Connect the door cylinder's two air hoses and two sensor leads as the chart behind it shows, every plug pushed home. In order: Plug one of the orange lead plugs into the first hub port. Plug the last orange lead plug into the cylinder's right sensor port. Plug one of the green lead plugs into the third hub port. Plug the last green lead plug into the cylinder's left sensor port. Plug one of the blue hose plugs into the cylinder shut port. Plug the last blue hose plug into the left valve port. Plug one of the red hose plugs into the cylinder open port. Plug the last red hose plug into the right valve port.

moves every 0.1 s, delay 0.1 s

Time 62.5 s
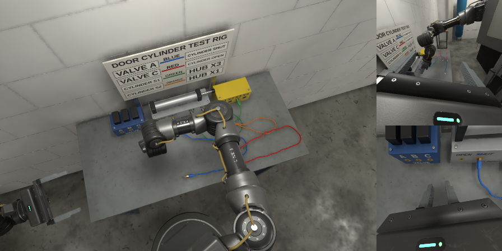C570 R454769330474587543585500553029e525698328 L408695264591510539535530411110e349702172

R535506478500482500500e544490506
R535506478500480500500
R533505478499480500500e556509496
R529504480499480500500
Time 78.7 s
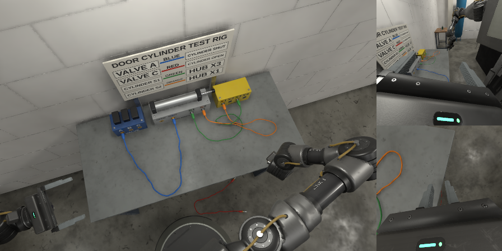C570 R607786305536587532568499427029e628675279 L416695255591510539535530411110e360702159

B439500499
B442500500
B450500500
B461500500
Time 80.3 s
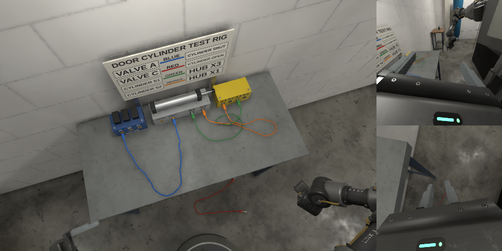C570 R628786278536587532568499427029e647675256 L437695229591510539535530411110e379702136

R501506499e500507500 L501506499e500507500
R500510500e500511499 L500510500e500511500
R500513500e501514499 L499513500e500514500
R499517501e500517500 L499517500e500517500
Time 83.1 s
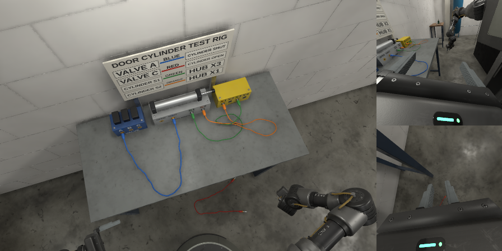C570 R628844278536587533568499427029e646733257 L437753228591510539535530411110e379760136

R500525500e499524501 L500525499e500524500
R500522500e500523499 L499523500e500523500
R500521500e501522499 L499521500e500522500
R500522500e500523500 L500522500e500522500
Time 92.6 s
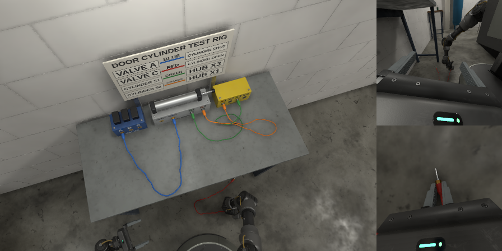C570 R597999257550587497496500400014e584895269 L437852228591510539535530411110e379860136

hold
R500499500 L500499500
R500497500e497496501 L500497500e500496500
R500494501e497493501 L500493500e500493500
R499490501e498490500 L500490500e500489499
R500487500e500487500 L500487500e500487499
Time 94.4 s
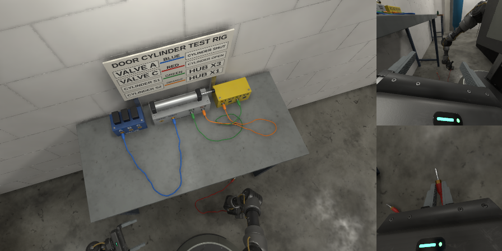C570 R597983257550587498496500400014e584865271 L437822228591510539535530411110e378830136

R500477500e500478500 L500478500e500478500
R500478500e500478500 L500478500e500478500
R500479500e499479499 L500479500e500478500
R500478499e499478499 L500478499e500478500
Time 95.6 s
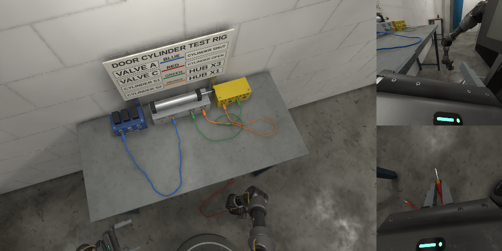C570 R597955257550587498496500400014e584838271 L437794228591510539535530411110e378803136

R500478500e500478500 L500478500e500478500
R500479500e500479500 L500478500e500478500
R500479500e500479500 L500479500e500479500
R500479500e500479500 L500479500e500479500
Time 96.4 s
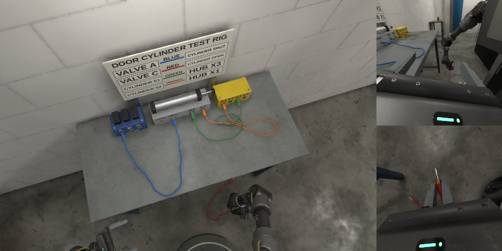C570 R597937257550587497496500400014e584820271 L437777228591510539535530411110e378785136

R500479500e500479499 L500479500e500478500
R500477499e500478500 L500477500e500477500
R500477500e500477500 L500477500e500478500
R500477500e500477500 L500477500e500477500
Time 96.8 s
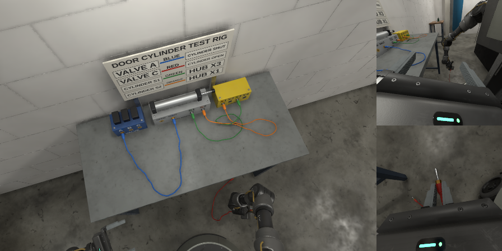C570 R597928257550587498496500400014e584811271 L437767228591510539535530411110e378776136

R500478500e500478500 L500478500e500478500
R500478500e500478500 L500478500e500478500
R500479500e500478500 L500479500e500478500
R500480500e499480499 L500480500e500479499
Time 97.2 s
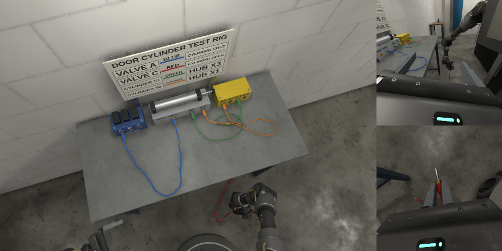C570 R597919257550587497496500400014e584802270 L437759228591510539535530411110e378767136

R500483500e497482497 L500483500e500481499
R500487500e497486497 L500487499e501484499
R500490500e499490498 L500491500e500489500
R500494500e500494500 L500495500e500495500
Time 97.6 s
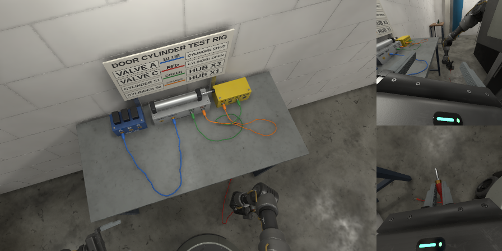C570 R597914257550587497496499400014e583796269 L437753228591510539535530411110e379760136

hold
hold
hold
hold
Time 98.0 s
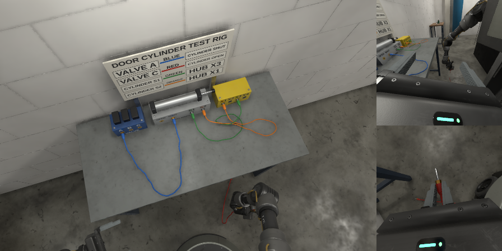C570 R597913257550587497496499400014e583795269 L437752228591510539535530411110e379760136

hold
R500498500 L500498500
R500494500e501494500 L500494500e500494500
R500488500e500488500 L500488500e500487500
R500482500e500482500 L501481499e500481499
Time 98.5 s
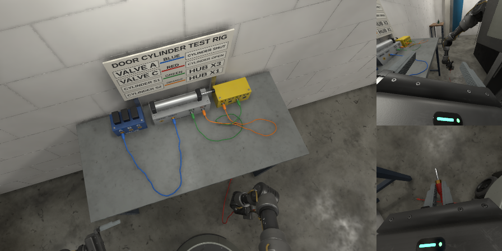C570 R597911257550587497496499400014e583793270 L437751229591510539535530411110e379757136

R500477500e501478501 L501477499e500479500
R500472500e503474503 L500473500e500476501
R500473500e503474503 L500474500e499476501
R500477500e501478501 L500476500e500477500
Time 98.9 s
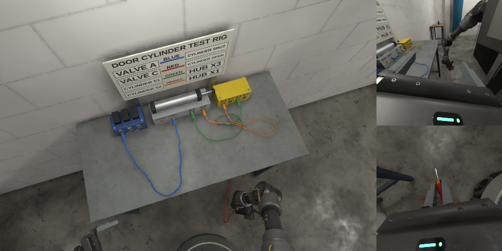C570 R597901257550587498496500400014e584783271 L437741228591510539535530411110e378748136

R500478500e500479500 L500478500e500478500
R500478499e500478500 L500478500e500478500
R500479499e500479500 L500479499e500479500
R501479500e500479500 L500479499e500479500
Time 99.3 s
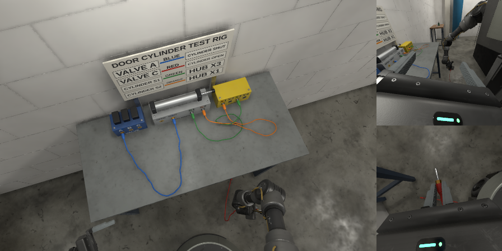C570 R597892257550587498496500400014e584774271 L437731228591510539535530411110e378739136

R500478500e500478500 L500478500e500478500
R500477500e500477500 L500477500e500478500
R500478500e500478500 L500477500e500478500
R500479500e500479500 L500478500e500478500
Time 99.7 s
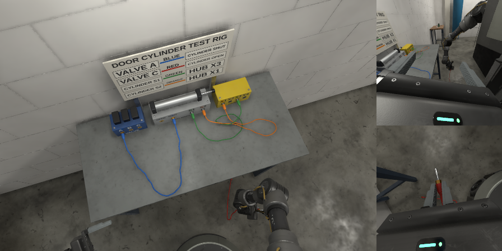C570 R597883257550587497496500400014e584765271 L437722228591510539535530411110e378730136

R500479500e500479500 L500479500e500479500
R500479500e500479500 L500480500e500479500
R500479500e500479500 L500480500e500479500
R500479500e500479499 L500479500e500479500
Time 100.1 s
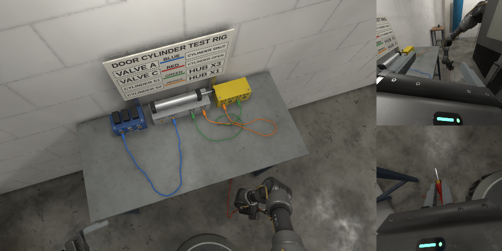C570 R597874257550587497496499400014e584756271 L437714228591510539535530411110e378721136

R500480500e499480499 L500480499e500479500
R500482500e498481498 L500482499e500480499
R500486500e497485497 L500486500e500483499
R500492499e498492498 L500493500
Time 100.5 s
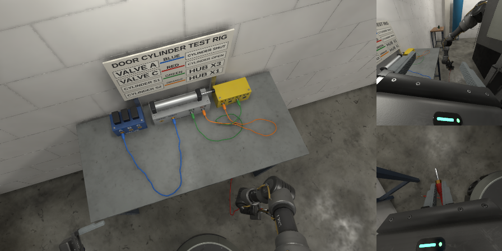C570 R597867257550587497496499400014e583748270 L437706228591510539535530411110e379713136

R500497500
hold
hold
R500499500
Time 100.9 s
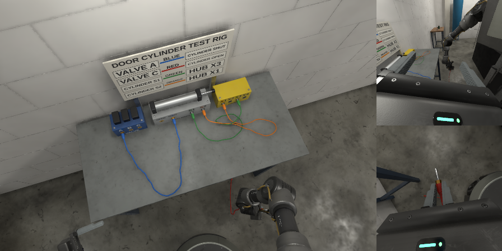C570 R597866257550587497496499400014e583748270 L437705228591510539535530411110e379712136

hold
R500497500500499500500
R501488503501495500500
R503477506501490501500
R505467509500486501500
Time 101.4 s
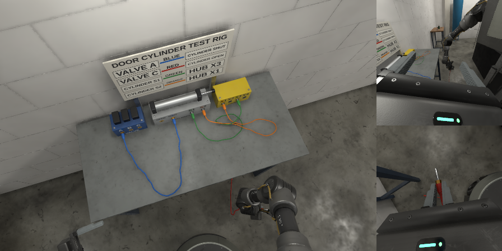C570 R597862258550587501500500400014e585744272 L437705228591510539535530411110e379712136

R506460511500483501500
R506456511500481501500
R506454511499480501500
R506454511499480501500e530468509
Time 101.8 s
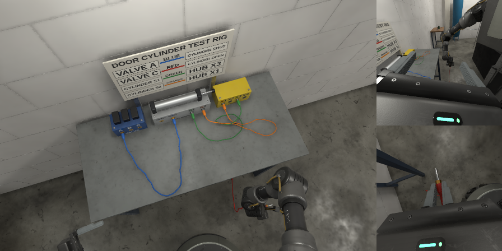C570 R599846262546588512525501403014e594731279 L437705228591510539535530411110e379712136

R506454512500480501500e530467507
R506453512500480501500
R505453512499480501500
R504452513500480500500
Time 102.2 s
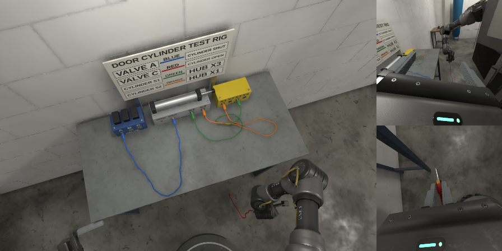C570 R601827267540589524551500414014e607717281 L437705228591510539535530411110e379712136

R502451515500480500500e529461499
R499452516500480500500e528461496
R494451518500480500500
R488452521500480500500
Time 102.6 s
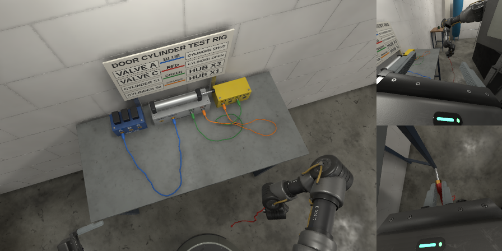C570 R601807273531589534573500432014e619701280 L437705228591510539535530411110e379712136

R483456523500480500500
R477459525500480499500
R472462527501480499500
R467467529501480499500
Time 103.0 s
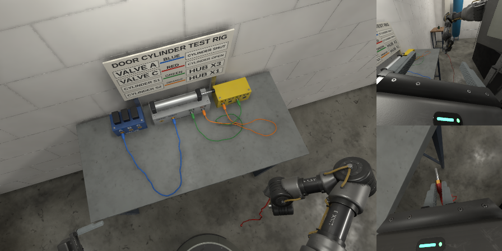C570 R593789282520589541589500455014e626692277 L437705228591510539535530411110e379712136

R465472528501480500500
R461476528501480500500
R460479527501480500500
R458481527501480500500
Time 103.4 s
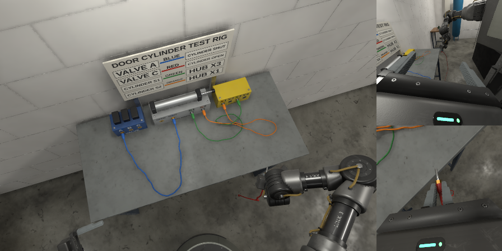C570 R578778293508588546598500482014e624689279 L437705228591510539535530411110e379712136

R458482527501481500500e488491508
R456482527502481500500
R456481528502480500500
R455480528502480501500
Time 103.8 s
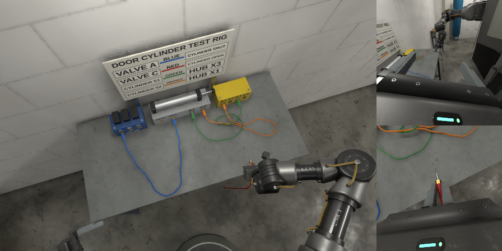C570 R560770304496587548599499510014e618686282 L437705228591510539535530411110e379712136

R454478528502481501500
R453475527502482501500
R453472526502483501500e480489511
R454468523503484502500e481486510
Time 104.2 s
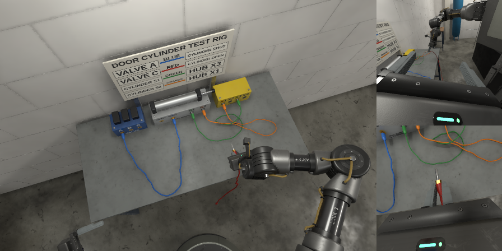C570 R541761315482586548593500536014e611683286 L437705228591510539535530411110e379712136

R460467518503487502500
R477478509501493501500
hold
R500499500
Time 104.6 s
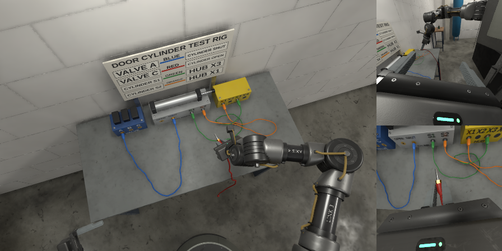C570 R528750321474585546587500550014e606679288 L437705228591510539535530411110e379712136

hold
hold
hold
R486482504502496500500
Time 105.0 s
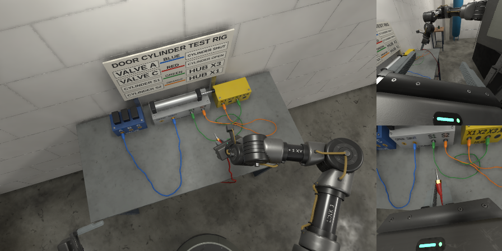C570 R528750321474585546587500549014e606679288 L437705228591510539535530411110e379712136

R472464507503492501500
R467452506503491502500
R470450501503492502500
R474446496504492503500
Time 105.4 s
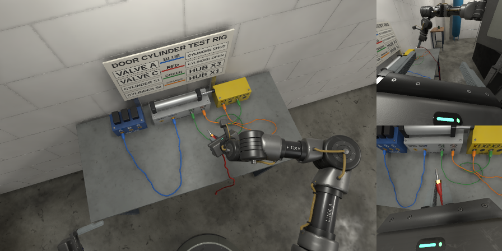C570 R518736323467582546582500558014e600672290 L437705228591510539535530411110e379712136

R477444492505492504500e492476499
R480444490505492504500e496470496
R481444490505492504500e497467494
R481444489505492505500e498471493
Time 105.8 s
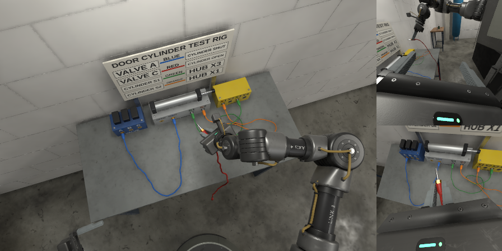C570 R509713320458577548575500567014e598661289 L437705228591510539535530411110e379712136

R481444489506493506500e498475493
R481444489507493507500e498478493
R482444489507493507500e499475491
R481443489507493508500e499475490
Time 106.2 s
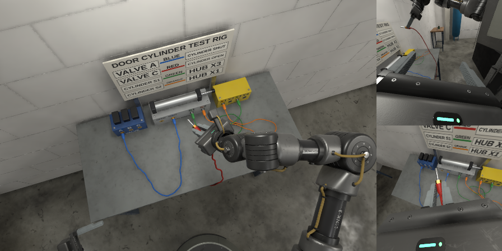C570 R501690316446569549567500574014e597651286 L437705228591510539535530411110e379712136

R481443489507494508500e500478491
R481443489507494509500
R481443489507495509500
R481443490508495510500
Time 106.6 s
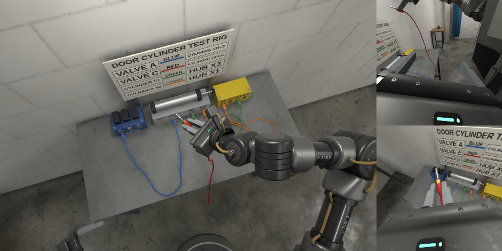C570 R493667311435557550561500580014e596642282 L437705228591510539535530411110e379712136

R481443489508495511500
R482443489508495512500
R482441489508496512500
R482442489508496512500
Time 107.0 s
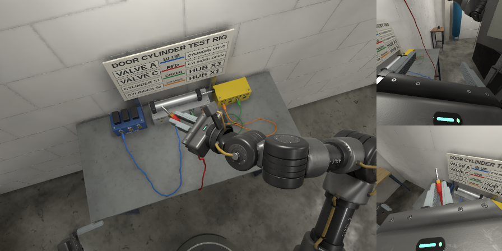C570 R486643306424540550555500584014e593637281 L437705228591510539535530411110e379712136

R481441488508497513500
R482442489508497514500
R482441489509497514500
R483442489509498514500e489488495
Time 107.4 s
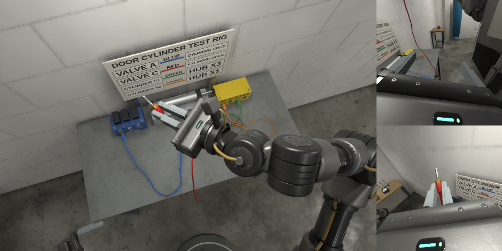C570 R478619302416520550551500586014e589633279 L437705228591510539535530411110e379712136

R484443489509499514500e488487494
R485445489508499514500e487489495
R486452490507499512500e487492497
R490463492506499510500e489494498
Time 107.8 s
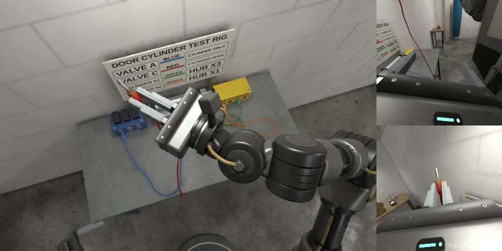C570 R471596297413498549549500587014e583627277 L437705228591510539535530411110e379712136

R493475495504500507500
R497487498502500504500
hold
hold
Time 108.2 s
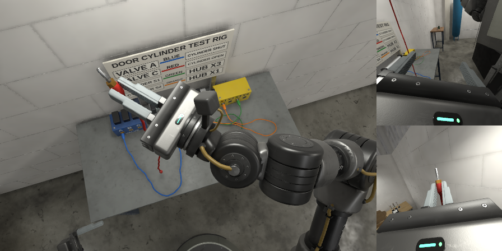C570 R469587295413488549549500587014e581626276 L437705228591510539535530411110e379712136

hold
hold
hold
hold
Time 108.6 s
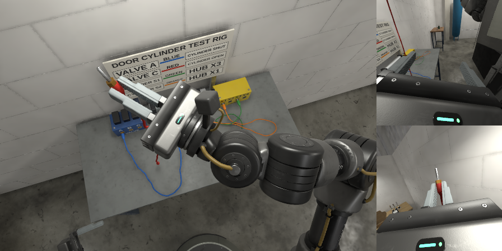C570 R469587295413488548549500587014e581626276 L437705228591510539535530411110e379712136

hold
hold
hold
hold
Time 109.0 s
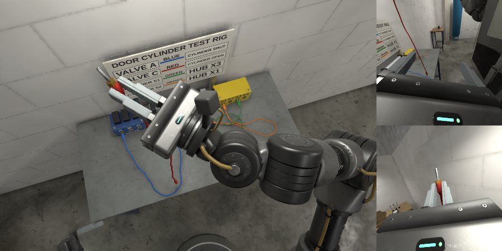C570 R469587295413488548549500587014e581626276 L437705228591510539535530411110e379712136

hold
hold
hold
hold
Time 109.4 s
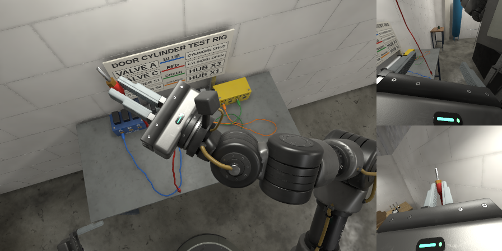C570 R469587295413488549549500587014e581626276 L437705228591510539535530411110e379712136

hold
hold
hold
hold
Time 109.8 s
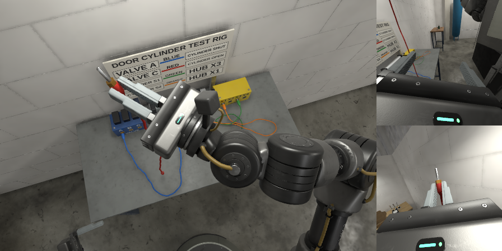C570 R469587295413488549549500587014e581626276 L437705228591510539535530411110e379712136

hold
hold
hold
hold
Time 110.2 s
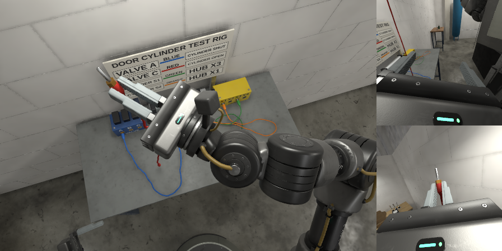C570 R469587295413488549549500587014e581626276 L437705228591510539535530411110e379712136

hold
hold
hold
hold
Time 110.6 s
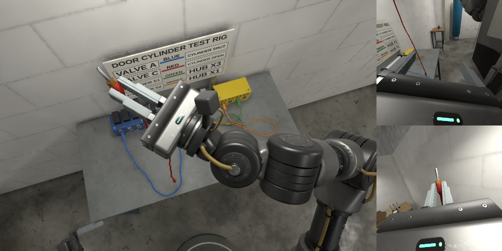C570 R469587295413488548549500587014e581626276 L437705228591510539535530411110e379712136

hold
hold
hold
hold
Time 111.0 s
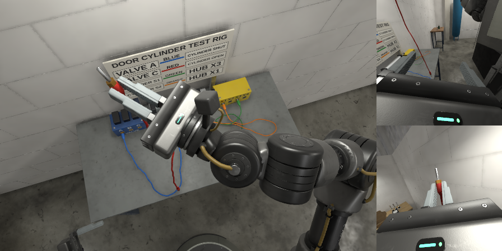C570 R469587295413488549549500587014e581626276 L437705228591510539535530411110e379712136

hold
hold
hold
hold
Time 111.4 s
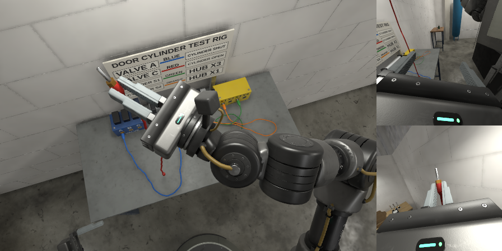C570 R469587295413488549549500587014e581626276 L437705228591510539535530411110e379712136

hold
hold
hold
hold
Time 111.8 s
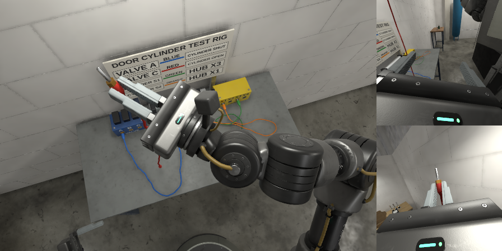C570 R469587295413488548549500587014e581626276 L437705228591510539535530411110e379712136

B501500500
B511500500
B526500500
B540500500
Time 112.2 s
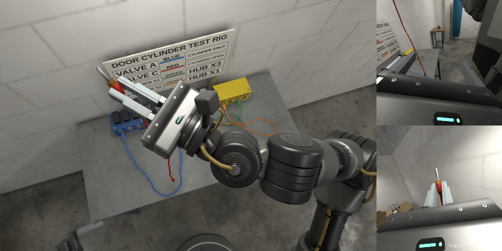C570 R468586296413487548549499587014e578626280 L436704229591510539535531411110e376712139

B544500500
B538500500
B523500500
R508494490501500501500
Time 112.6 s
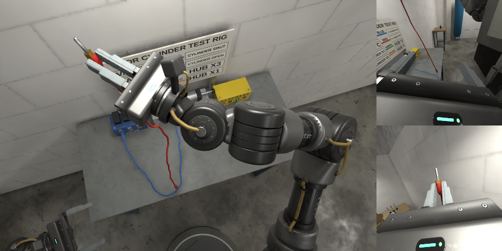C570 R454589314413489549549500587014e568627292 L423706246591510539535529411110e366712151

hold
R515492481
hold
hold
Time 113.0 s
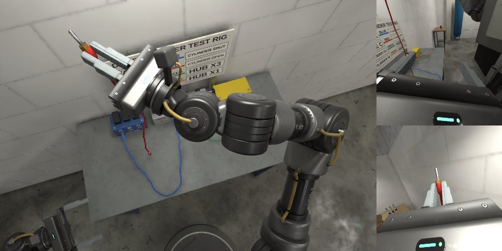C570 R458586309413487548549499587014e569626291 L426704242591510539535531411110e366712150

hold
hold
hold
hold
